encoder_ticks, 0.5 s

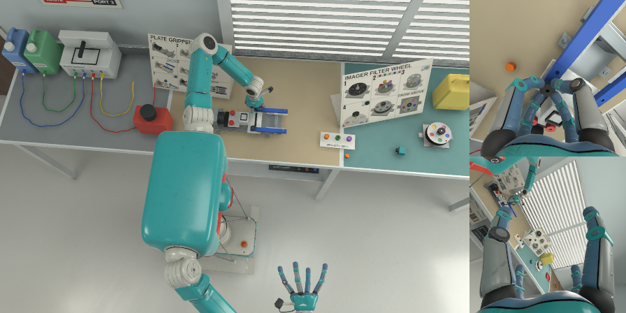R joints 40 42 9 97 128 -89 28, 420 -233 532, -10 99 -8, 92 12 36, 126, tips 0 -73 123, 72 0 123, 0 72 123, -72 0 123. L joints -30 91 -14 114 -107 50 9, 200 543 81, 0 0 -100, 98 -21 0, 18, tips 0 15 122, 16 0 123, 0 -16 122, -16 0 123. Torso joints 619. Base. Camera 290 -315 1814, -9 32 -94, 99 10 -6
2506,2525,2150,3150,3509,1036,2367,126,0,-73,123,72,0,123,0,72,123,-72,0,123,1706,3086,1886,3347,826,2614,2155,18,0,15,122,16,0,123,0,-16,122,-16,0,123,619,0,0,2048

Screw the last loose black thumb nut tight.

2505,2525,2150,3149,3509,1035,2367,126,0,-73,123,72,0,123,0,72,123,-72,0,123,1737,3114,1836,3352,827,2591,1809,3,0,1,115,-4,1,111,-1,4,111,6,1,110,619,0,0,2048
